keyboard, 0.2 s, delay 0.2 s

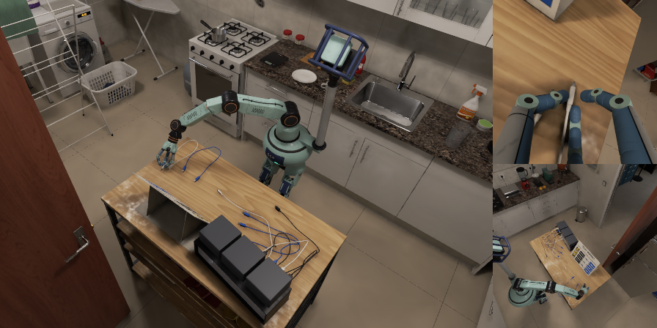R -405 1552 1452, -35 75 -56, -84 2 54, 20, tips 0 -19 145, 16 9 144, -15 9 144. Base. Camera 1574, 4 72 69, 100 -6 0

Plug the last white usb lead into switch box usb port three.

> f1 z11
